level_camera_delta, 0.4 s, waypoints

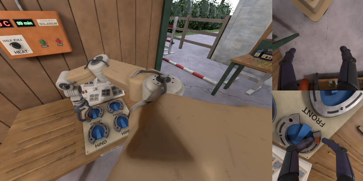R -334 564 405, 0 100 0, -45 0 -89, 23, tips 0 -21 146, 0 19 146. L -358 520 -315, 0 100 0, 41 0 -91, 126, tips 0 74 147, 0 -73 147. Base. Head -75 39. Camera 617, 0 63 78, 100 0 0

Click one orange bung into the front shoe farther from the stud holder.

R501481500501501500501t500500500i500500500 L500500500500501500500t500500500i500500500 B500500500 E501500
